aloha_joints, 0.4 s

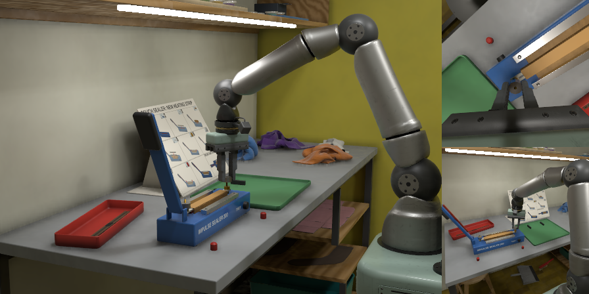R joints 11 19 18 103 -7 59 -140, 524 31 106, 0 0 -100, 50 87 0, 23. Torso joints 387. Camera -116 1472 452, 41 -90 -17, -91 -42 1
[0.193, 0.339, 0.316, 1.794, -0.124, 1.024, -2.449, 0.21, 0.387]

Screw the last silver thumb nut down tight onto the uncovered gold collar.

[0.247, 0.353, 0.383, 1.803, -0.155, 1.010, -2.772, 0.00, 0.387]
